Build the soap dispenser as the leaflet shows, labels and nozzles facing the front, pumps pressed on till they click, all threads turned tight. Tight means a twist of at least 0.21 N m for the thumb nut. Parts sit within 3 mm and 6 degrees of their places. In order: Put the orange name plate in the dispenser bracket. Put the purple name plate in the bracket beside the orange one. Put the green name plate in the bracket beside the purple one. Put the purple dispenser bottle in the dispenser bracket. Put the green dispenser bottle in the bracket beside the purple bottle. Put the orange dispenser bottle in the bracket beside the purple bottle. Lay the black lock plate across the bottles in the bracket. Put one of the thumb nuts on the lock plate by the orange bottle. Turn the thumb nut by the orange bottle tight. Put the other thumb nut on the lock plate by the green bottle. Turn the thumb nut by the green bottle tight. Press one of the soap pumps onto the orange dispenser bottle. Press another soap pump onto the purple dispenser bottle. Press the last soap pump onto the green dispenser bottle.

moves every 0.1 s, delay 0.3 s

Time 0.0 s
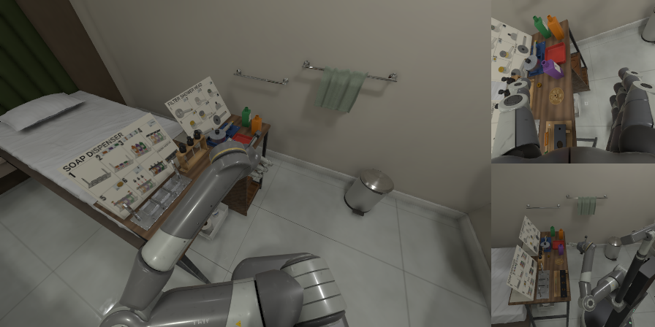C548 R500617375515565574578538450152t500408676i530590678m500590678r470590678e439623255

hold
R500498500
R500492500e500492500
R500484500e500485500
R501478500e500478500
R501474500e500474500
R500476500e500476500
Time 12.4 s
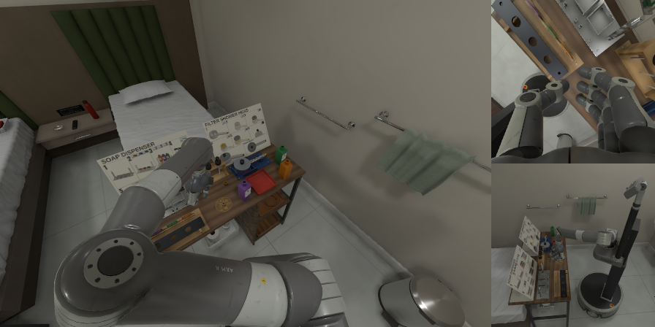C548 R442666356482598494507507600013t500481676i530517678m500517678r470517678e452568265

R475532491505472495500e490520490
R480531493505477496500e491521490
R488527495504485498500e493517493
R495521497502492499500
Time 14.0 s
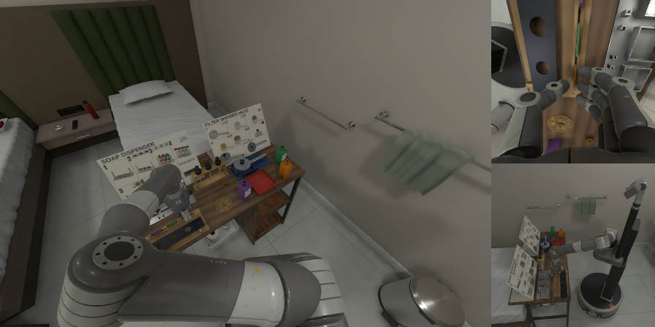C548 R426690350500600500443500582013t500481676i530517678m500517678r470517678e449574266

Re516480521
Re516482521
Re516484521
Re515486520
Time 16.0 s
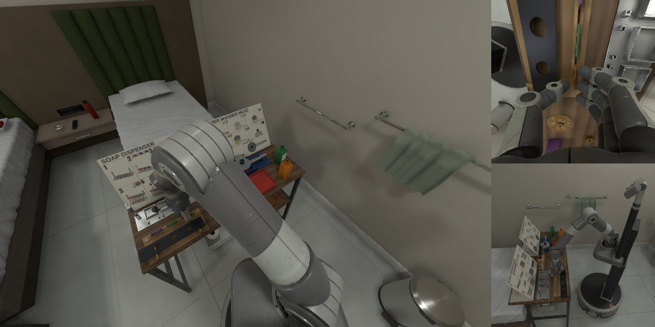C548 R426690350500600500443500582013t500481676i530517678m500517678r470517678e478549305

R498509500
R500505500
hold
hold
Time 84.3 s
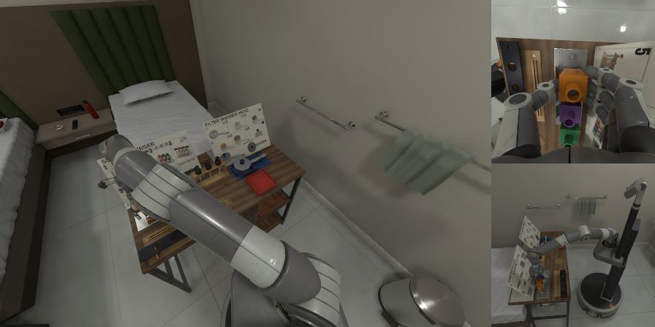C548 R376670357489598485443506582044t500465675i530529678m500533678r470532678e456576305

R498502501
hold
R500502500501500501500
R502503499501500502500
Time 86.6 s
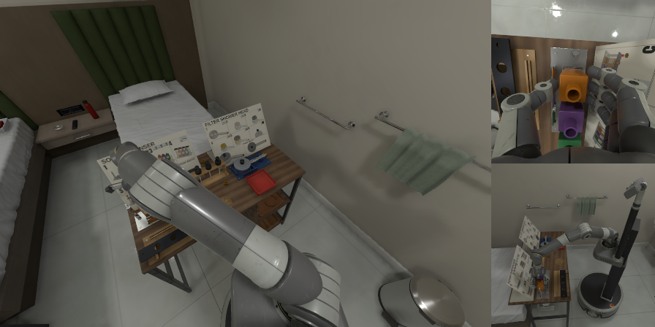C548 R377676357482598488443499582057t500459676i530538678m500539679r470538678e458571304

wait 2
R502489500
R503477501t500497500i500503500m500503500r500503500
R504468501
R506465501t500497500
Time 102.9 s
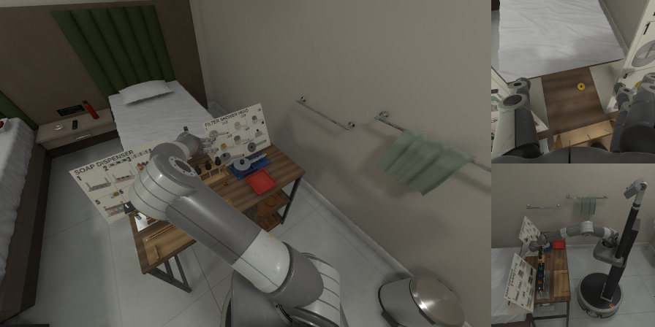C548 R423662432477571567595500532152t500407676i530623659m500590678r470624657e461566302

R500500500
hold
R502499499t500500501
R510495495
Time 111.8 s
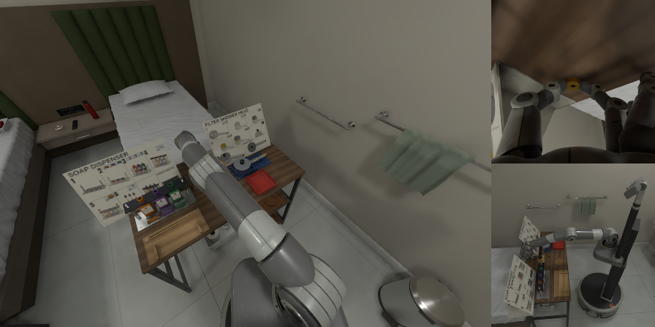C548 R428699445507592539402500518021t500477675i530618663m500521677r470618663e470601338

R502490496i500492505r500496503
R504477493t500510496i500492505m500484494
R507462490t500509497i500492504m500486496r500498501
R510455487t500510496m500484494r500500499e501458483
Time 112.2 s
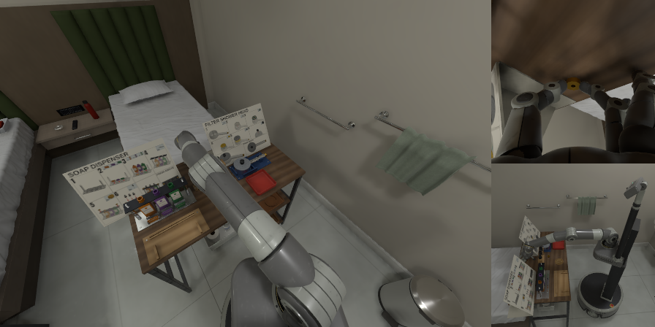C548 R428699445507592539402500518021t500477675i530608670m500521677r470609670e470601338

R510450485t500509497i500496502m500486495
R510448484t500510496i500496502m500483494
R511447485t500512496m500481493
R512449485499500499500m500480493
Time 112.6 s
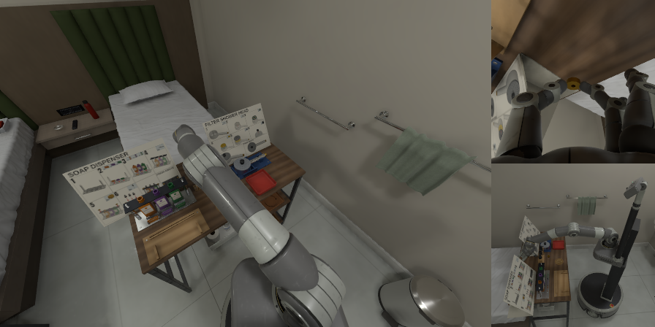C548 R432682440506592539402499517021t500477675i530598675m500522678r470602674e471580330

R510453487i500499500
R507456488499499499500
R509455487499498499500
R511453483500497499500
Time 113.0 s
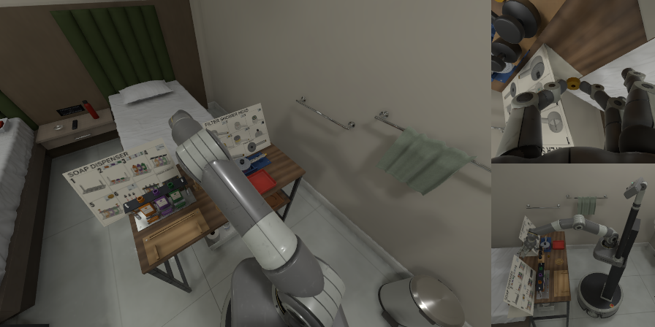C548 R436662434506592539401499517021t500477675i530595676m500521677r470602674e475567324

R516454476500495500500
R519458470499494500500e522464469
R522464465499494499500e525465466
R524471461499494499500
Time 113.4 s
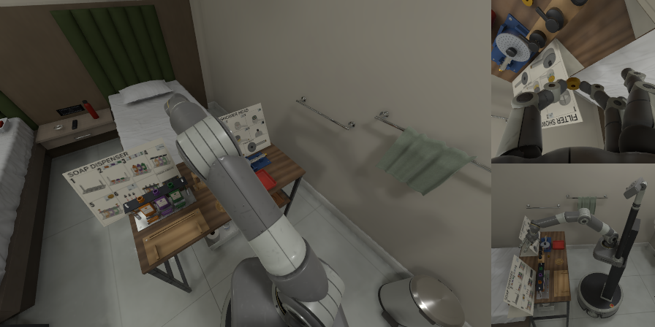C548 R440642428505592539401500514021t500477675i530594676m500521678r470602674e481553316

R526480458499494499500
R527489456499493499500
R525503457500493499500
R522517462500494499500
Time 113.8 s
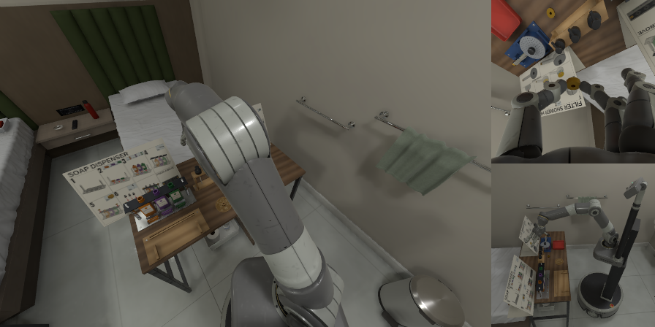C548 R449627413501592540400499504021t500477675i530594676m500521678r470602674e494537302

R517532470499494499500t500510497m500484494
R511543478499493499500t500509497m500486495
R507550485499492500500t500505498i500499500m500492497r500506497
R504553490499492500500t500506498m500490497
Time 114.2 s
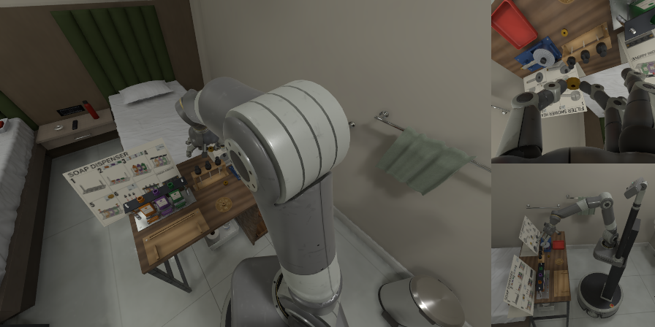C547 R460627395497591540400500493021t500477675i530594676m500521678r470602674e509527289

R502554495499493500500t500508497m500487495
R500554498500493500500t500510497i500501500m500485495r500501499
R500554499500493500500t500511496m500483494r500498501
R500554500500494501500t500512496m500481493r500496502
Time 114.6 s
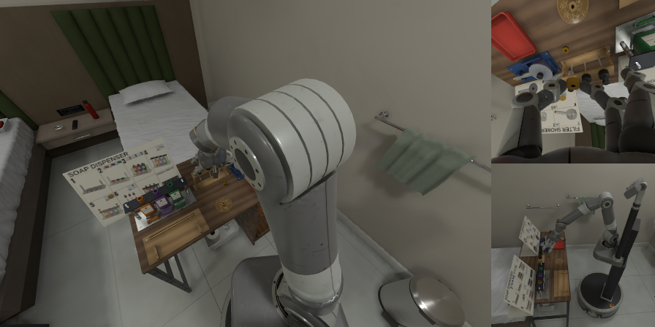C548 R463649387493592539402500482022t500476676i530593676m500522678r470605672e508528291

R500553501500494501500t500513495r500496502
R500551501500495501500r500496502
R500545500500496501500r500496502
R500538500500497500500
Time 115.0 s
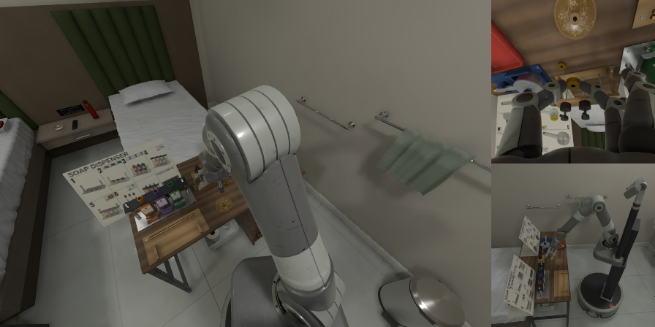C548 R463673387490592538404500472021t500477676i530595676m500521678r470605672e500535303

R499528500t500512496r500497501
R500520500
R501511500r500497501
Rt500510497m500484494r500496501
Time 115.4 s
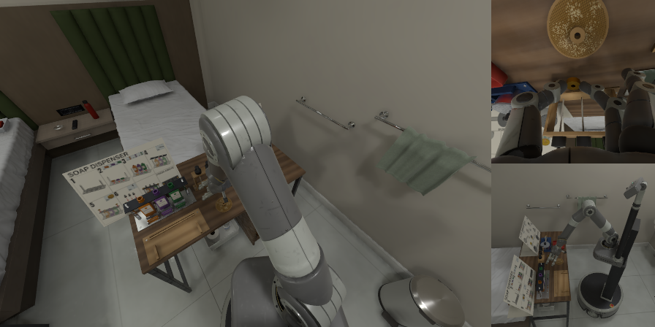C548 R463695387487592536406501466021t500477675i530595676m500521678r470600674e491546316

Rt500512496m500482493
Rm500481493
R500500500500500500500
hold
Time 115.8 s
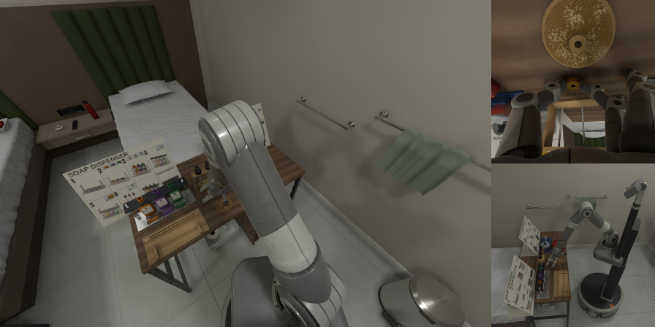C548 R463698387486592536406499466021t500477675i530597675m500521678r470596676e492548319

hold
hold
Rt500511496m500484494
Rt500504499i500499500m500493498
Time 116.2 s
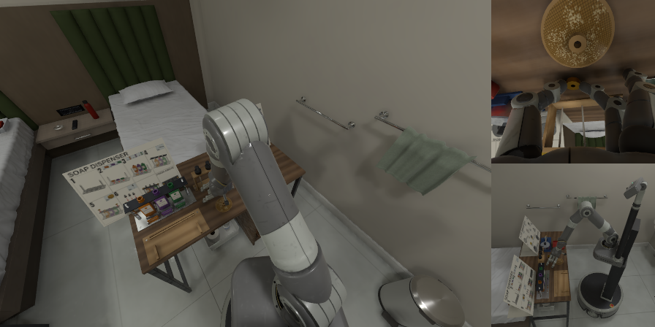C548 R463698387485592536406498466021t500477676i530596676m500521678r470594676e493548320

Rt500499500i500501500m500501500
Rt500498500i500501500m500502500
Rt500497500i500500501m500503500
Rt500496500i500499500m500503500
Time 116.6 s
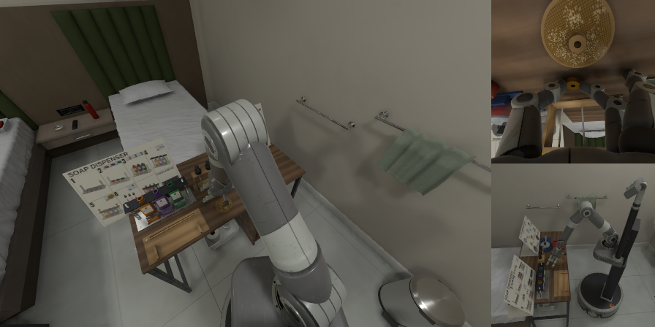C548 R463698387485592536406498466021t500477676i530596676m500521678r470594676e493548319

Rt500494500i500507496m500505500r500512494
Ri500520487r500517491
Ri500520487m500503500r500521488
Rt500498500i500518488m500502500r500515490
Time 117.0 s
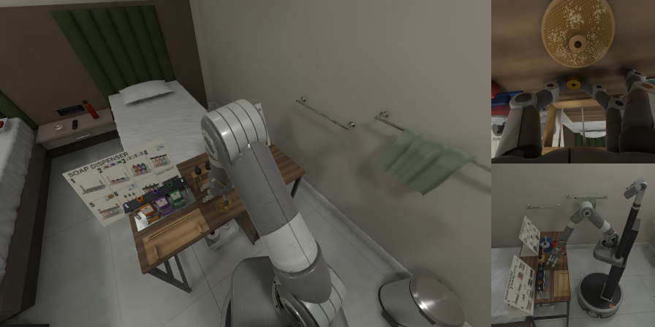C548 R463698387485592536406498466028t500474676i530597676m500525678r470594676e493548319

Ri500510492r500512492
Ri500507494r500509493
Rr500506495
Ri500505496
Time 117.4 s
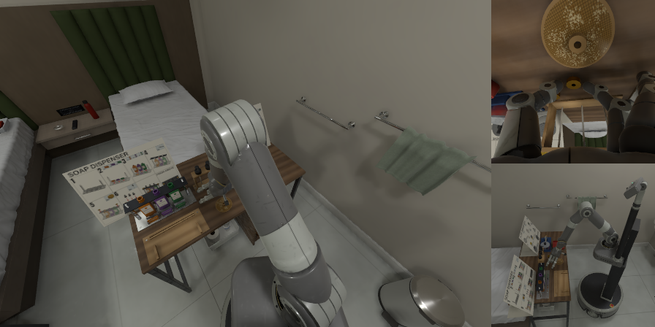C548 R463698387486592536406499466037t500469676i530620661m500529678r470616664e492548319

Ri500505496r500503497
Rr500503497
R500494500499500499500i500503497
R500487500498500498500r500503497
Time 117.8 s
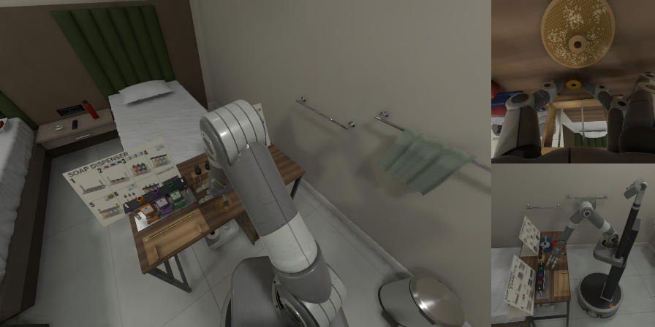C548 R463698387486592536406499466038t500468676i530619662m500529678r470620661e492548319

R499486501493500496500r500503497
R499489502487500495500i500501499r500503497
R499491503484500494500r500503497
R500492503483500494500
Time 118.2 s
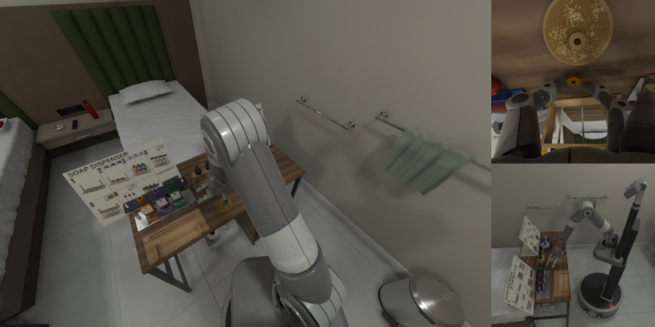C548 R463696387487593535406500466038t500468676i530624658m500529678r470618662e493546318

R499492502485500495500
R499494502488500497500
R499500501492500498500
R499507500495500498500r500506495
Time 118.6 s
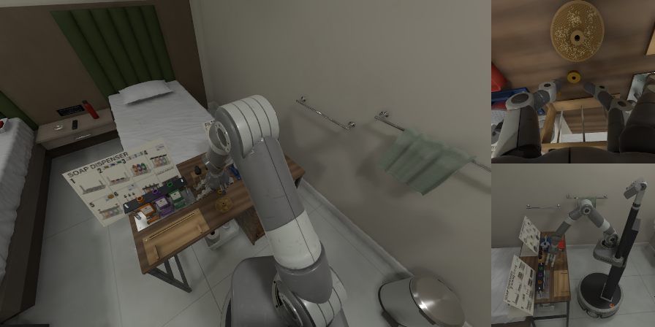C548 R463691387496599514406501466038t500468676i530624657m500529678r470616664e499547323

R500507500
R500502501499501500500
R501500500r500505496
Rr500505496
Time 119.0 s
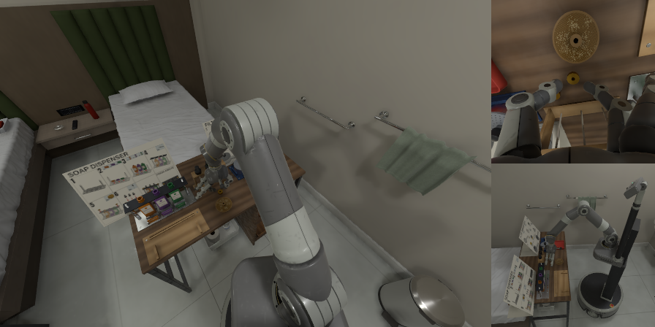C548 R462691387500600501406500466038t500468676i530624657m500529678r470616664e499551328

Rr500505496
R500506500r500504496
R500515500
R500518500
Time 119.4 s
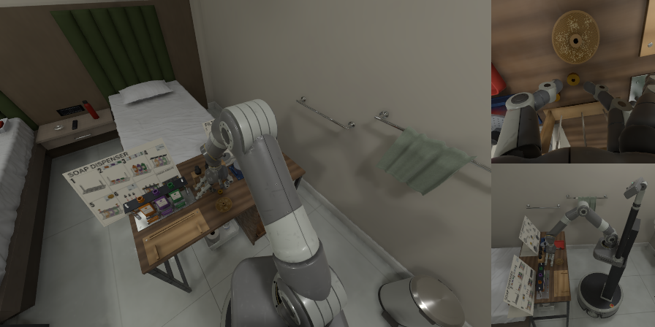C548 R463692387500600500406500467038t500468676i530624657m500529678r470621660e499552329

R500516500
R500509500
R500503500
hold
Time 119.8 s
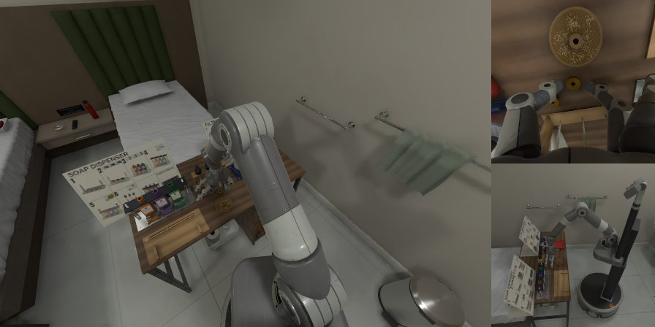C548 R463697387500600500406500467038t500468676i530624657m500529678r470624657e498555331

hold
R500501500
R500500500t500504500m500496500
Rt500505500
Rm500495500
Rt500505500m500495500
Rt500505500m500496500
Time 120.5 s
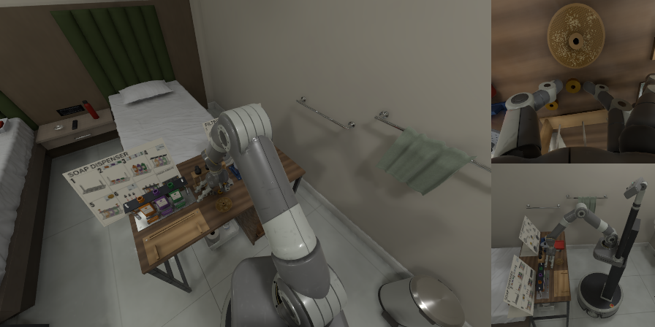C548 R462699388500600501406500467037t500469676i530624657m500529678r470624657e498556332

Rt500505500m500495500
Rt500505500m500495500
Rt500503499i500499501m500495498r500499501
Rt500507497i500494505m500488495r500495505
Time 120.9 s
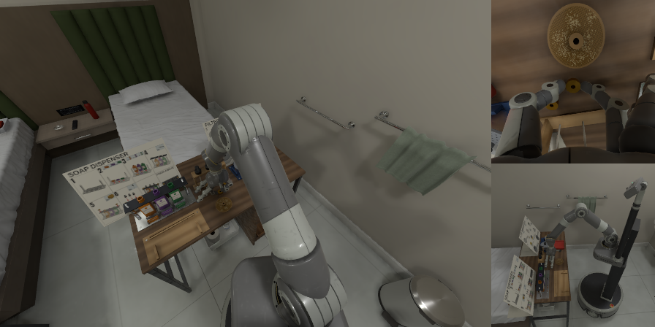C548 R462699388500600501406500467026t500474676i530624657m500523678r470624657e498556332

Rt500512495i500493506m500481492r500493506
Rt500513495i500492506m500481492r500493506
Ri500492506m500481493r500492506
Rt500513496i500492506r500492506
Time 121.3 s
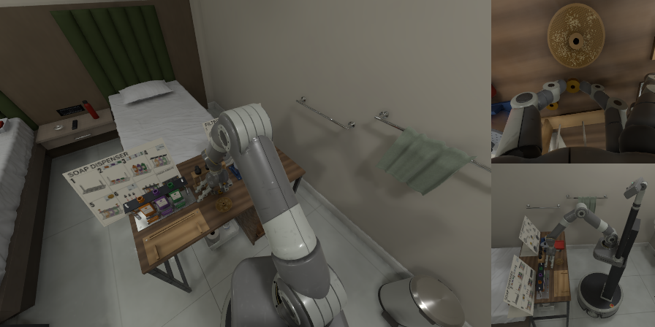C548 R462699388500600501406500467022t500476676i530621660m500521677r470622659e498556332

Ri500492505r500492506
Ri500492505r500492505
R500498500t500512496i500492505m500480493r500492505
R500490498i500492505
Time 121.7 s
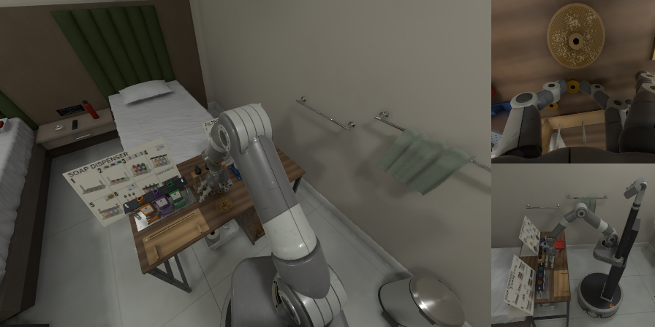C548 R462699388500600501406500467021t500477675i530611668m500521677r470612667e498556332

R499481494i500492505r500493504
R496476482500501500500
R492475471500502500500
R486474463500503500500
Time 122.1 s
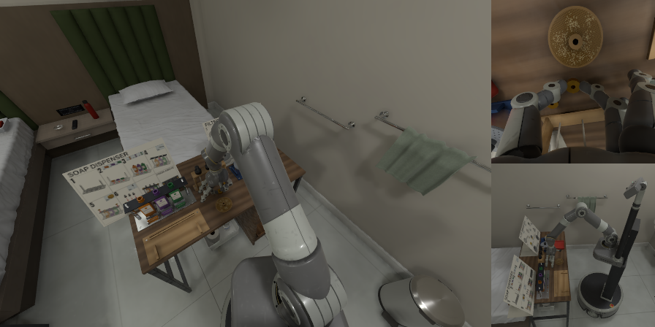C548 R462697387500600501406500467021t500477675i530602673m500521678r470604672e498555331

R481474459500503500500m500480492r500498501
R476475458499503500500
R472476460499504499500
R467477463499504499500e490489471
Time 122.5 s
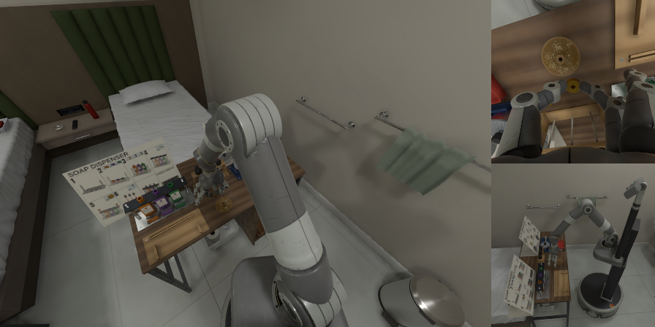C548 R458685373499600501405500470021t500477675i530598675m500521678r470600674e499545321

R463478466499504500500
R460479470500505500500
R457481474500505500500
R454482478499504500500
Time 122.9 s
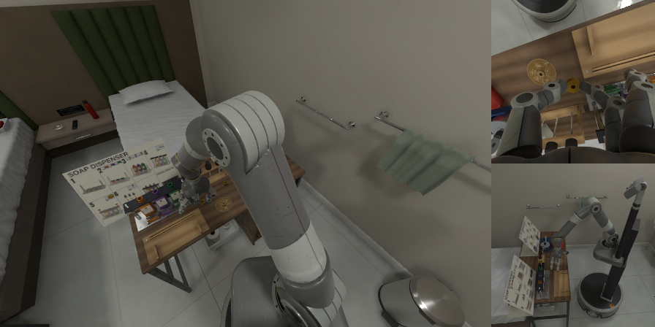C548 R445675356500600501403500475021t500477675i530598675m500521678r470599675e497538307

R452482482499504500500
R450484486500505500500
R449485490500505500500
R448487494500504500500
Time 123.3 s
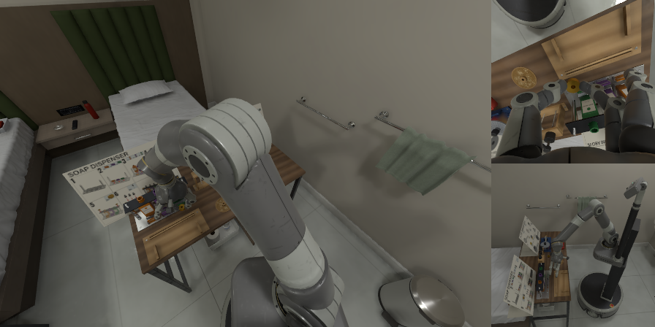C548 R425666345500600501402500483021t500477675i530598675m500521678r470599675e492538300

R447489499500504501500
R447491502500504501500
R448492505500504501500
R451495508500503501500
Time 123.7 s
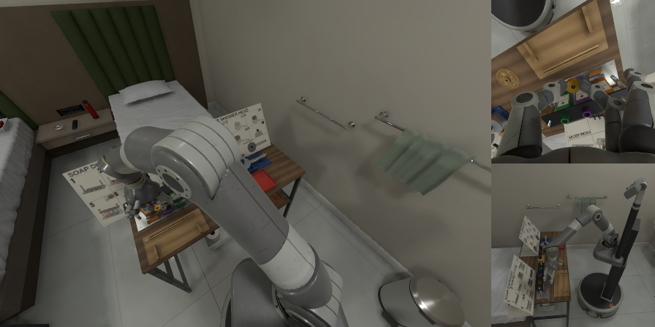C548 R402660341501600501401501490021t500477675i530598675m500521678r470599675e481544299

R454497509500503501500
R459500510
R464504511501502501500
R473508510
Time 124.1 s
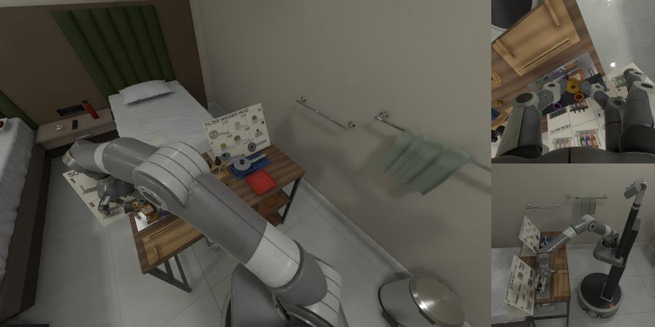C548 R377657344501600500400501496021t500477675i530598675m500521678r470599675e463563303

R485511507500501501500
R494510504
R498505502
hold
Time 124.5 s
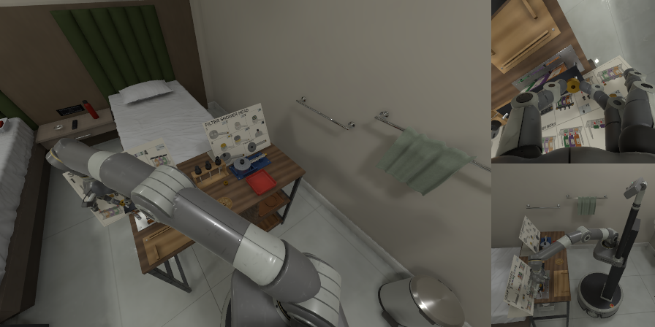C548 R366659347501600501400501498021t500477675i530598675m500521678r470599675e455577305

hold
R501500500
hold
hold
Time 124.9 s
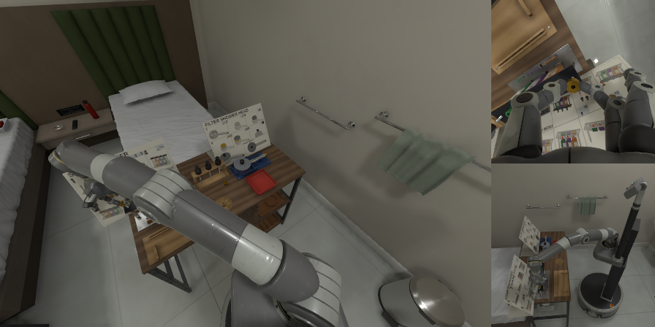C548 R365662348500600500400500499021t500477675i530598675m500521678r470599675e454582306

hold
R500500501
R500501501
R501502500
R501503500
R500503500
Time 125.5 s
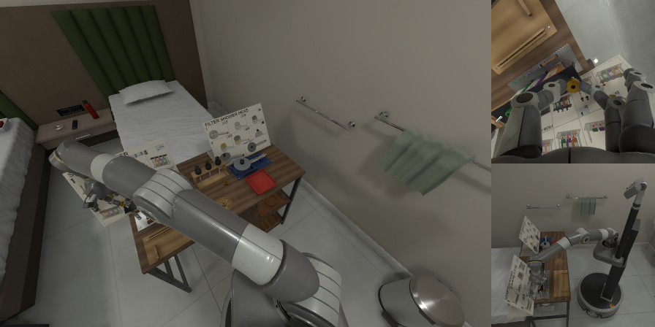C548 R365662348500600500400500499021t500477675i530598675m500521678r470599675e454581306

R500504500
R500505500
R500505500
R500505500
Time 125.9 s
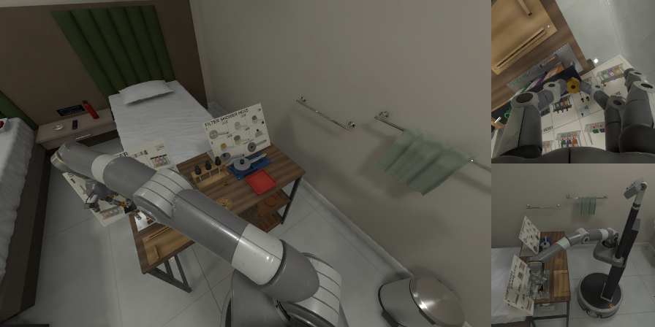C548 R365663348500600500400500499021t500477675i530598675m500521678r470599675e454582306

R500505500
R500504499
R500503500
R500501500
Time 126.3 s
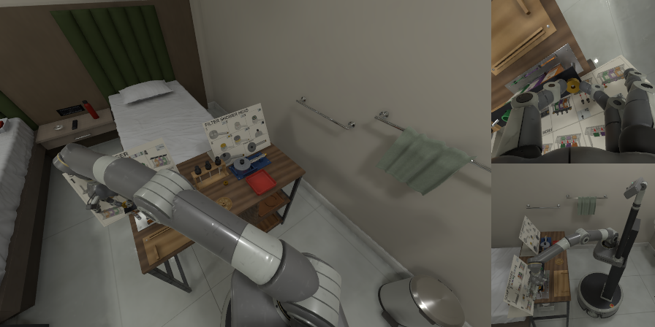C548 R365665348500600500400500499021t500477675i530598675m500521678r470599675e453582306

hold
hold
R500500500500522500500t500511496m500482493r500499500
R500500500500544501500t500509497m500485495
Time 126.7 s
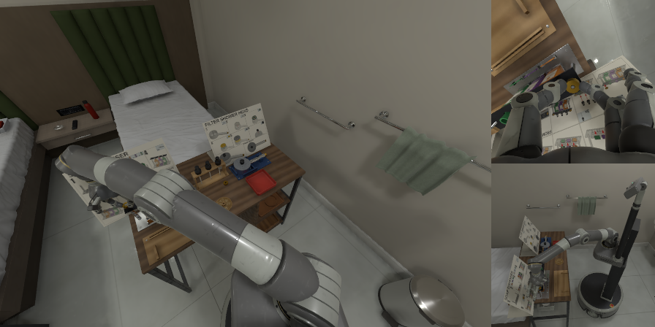C548 R365667348500600500400500499021t500476676i530598675m500521677r470599675e453583306

R500500500500551501500t500508498m500487496r500498500
R501500500500551500500t500507498m500489496r500497501
R501500500500552500500m500489496
R501500500500552500500t500505498m500490497
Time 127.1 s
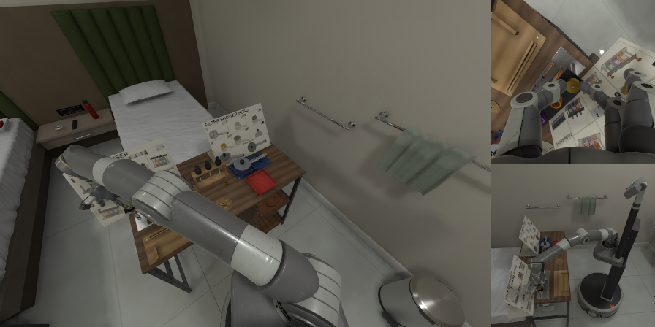C548 R365667348499600501413499549022t500476676i530598675m500521678r470597675e453582305

R501500500500552500500m500491497e495503491
R501500500500552501500m500491497
R502500500500551501500
R502499500499548500500t500504499m500493498
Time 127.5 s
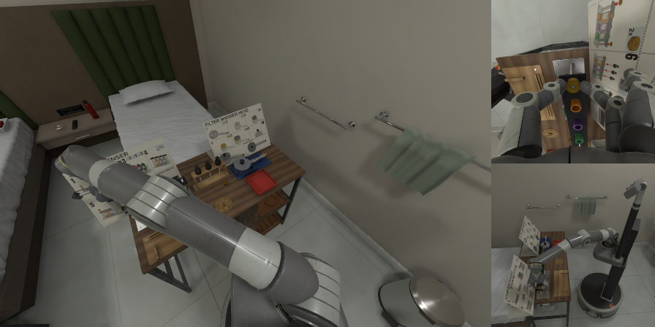C548 R365667348500600501465499594022t500476676i530598675m500522678r470595676e452583302

R501499500500530500500t500501500m500497500
R501498500500507500500t500499500m500501500
R502498500500480500500t500498500m500502500
R501498500500458500500t500497500m500503500
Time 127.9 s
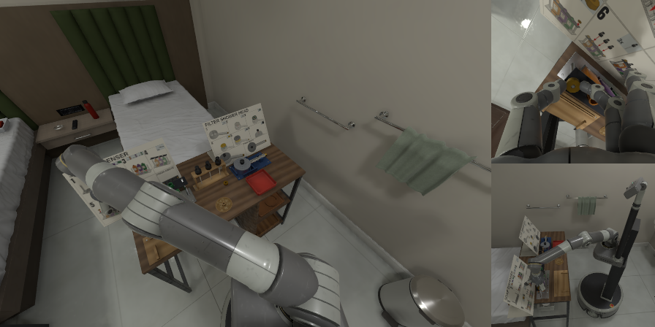C548 R365667348500600500537500593023t500476676i530598675m500522678r470595676e450583299

R500498500500449500500t500496500m500504500
R499499500500447500500t500496500
R499500500500448500500t500498500i500502499r500502499
R500500499500449499500t500499500i500514492m500501500r500515492
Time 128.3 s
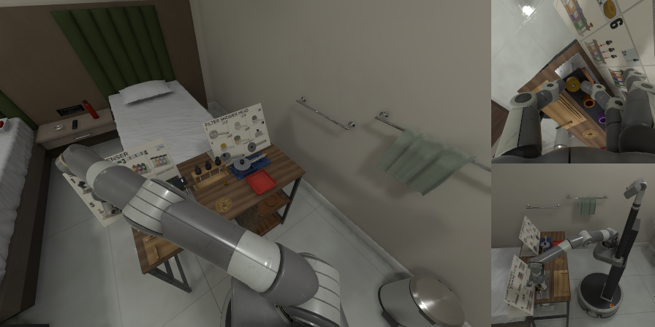C548 R365666348500600501499499600028t500473676i530598675m500525678r470595676e451582300

R501499499500449499500t500499500i500520487r500520489
R500500500500450500500i500518488m500501500r500520488
R500500500500451500500i500513489r500515489
R500500500500451499500i500508493r500510492
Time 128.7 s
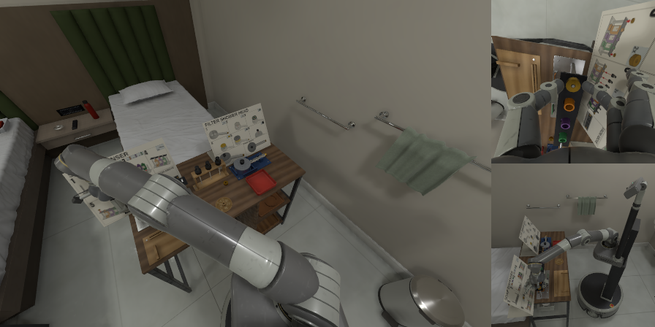C548 R365666348500600501427500569033t500471676i530606671m500527678r470603672e452582303

R500499499500451500500i500506495r500507494
R501500499500451500500
R501500500500451500500r500502498
R500500499501451499500t500501500m500498500
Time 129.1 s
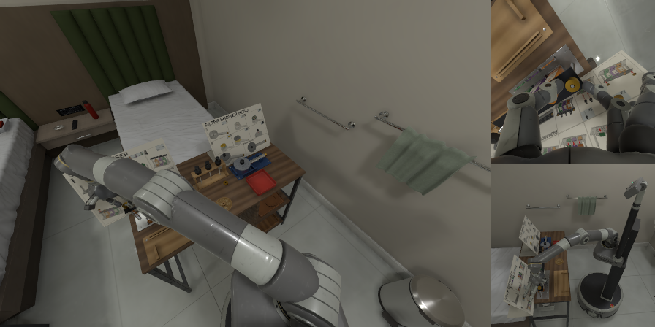C548 R365666348500600500400500499035t500470676i530622659m500528678r470621660e453582306

R500500500501451499500t500505500m500494500r500501499
R501500500500451500500
R501502500500463500500t500505500m500495500
R501503500500482500500t500504498i500499501m500493497r500499501
